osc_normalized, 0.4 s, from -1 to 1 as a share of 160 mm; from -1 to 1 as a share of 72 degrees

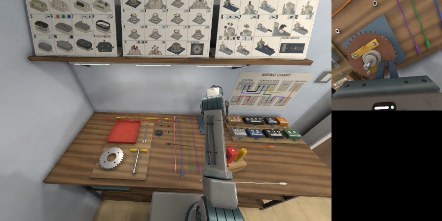R 724 -163 99, 0 0 -100, 44 90 0, 12. Base. Head 2 41. Camera 8 153 760, 75 3 -66, 4 -100 0

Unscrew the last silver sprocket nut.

[-0.005, 0.001, 0.001, 0.001, 0.003, 0.620, 1.00, 0.000, 0.000, 0.000, 0.000, 0.000]
